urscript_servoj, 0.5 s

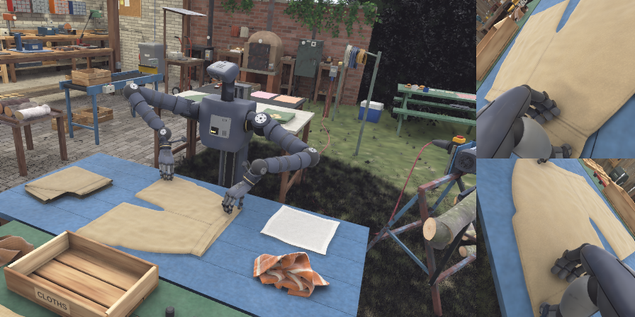R joints -61 130 37 138 37 -35 72, 395 -140 818, 0 0 -100, 76 65 0, 46, tips 15 17 124, 21 77 125, 4 77 125, -12 78 122, -27 80 109. L joints 50 68 -55 108 79 -55 -4, 517 281 817, -1 0 -100, -77 63 0, 46, tips 15 -16 124, 21 -77 125, 4 -77 125, -12 -78 122, -27 -80 109. Torso joints 593. Base. Camera 1793 792 1621, -86 -34 -38, -40 91 9
servoj([-1.0630, 2.2611, 0.6451, 2.4059, 0.6465, -0.6156, 1.2590]) # right
rq_move(134) # right
set_thumb([0.015, 0.017, 0.124]) # right
set_index([0.021, 0.077, 0.125]) # right
set_middle([0.004, 0.077, 0.125]) # right
set_ring([-0.012, 0.078, 0.122]) # right
set_little([-0.027, 0.080, 0.109]) # right
servoj([0.8684, 1.1832, -0.9657, 1.8856, 1.3719, -0.9513, -0.0783]) # left
rq_move(133) # left
set_thumb([0.015, -0.016, 0.124]) # left
set_index([0.021, -0.077, 0.125]) # left
set_middle([0.004, -0.077, 0.125]) # left
set_ring([-0.012, -0.078, 0.122]) # left
set_little([-0.027, -0.080, 0.109]) # left
set_torso([0.593])
set_base([0.000, 0.000, 0.0000])

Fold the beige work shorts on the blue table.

servoj([-1.0804, 2.2627, 0.6495, 2.4001, 0.6318, -0.6177, 1.2650]) # right
rq_move(147) # right
set_thumb([0.015, 0.021, 0.124]) # right
set_index([0.021, 0.072, 0.125]) # right
set_middle([0.004, 0.073, 0.125]) # right
set_ring([-0.012, 0.073, 0.122]) # right
set_little([-0.027, 0.076, 0.109]) # right
servoj([0.8630, 1.1787, -0.9687, 1.8797, 1.3671, -0.9453, -0.0807]) # left
rq_move(148) # left
set_thumb([0.015, -0.021, 0.124]) # left
set_index([0.021, -0.072, 0.125]) # left
set_middle([0.004, -0.072, 0.125]) # left
set_ring([-0.012, -0.073, 0.122]) # left
set_little([-0.027, -0.076, 0.109]) # left
set_base([0.000, 0.000, 0.0001])
